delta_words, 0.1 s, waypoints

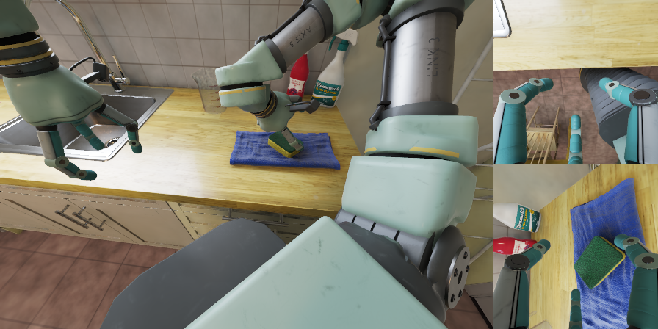R 124 278 402, 56 67 48, -51 74 -44, 116, tips 0 -54 152, 63 36 146, -63 36 146. L -268 222 226, 0 100 0, 93 0 37, 80, tips 0 49 147, 41 -24 147, -41 -23 147. Camera 373, 0 75 67, 100 0 0

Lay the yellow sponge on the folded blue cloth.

R left 13 up 46 near 11 tipaway 0 open 6t500491499i500500500m500500500 L up 1 open 49t500525500i524486500m476486500
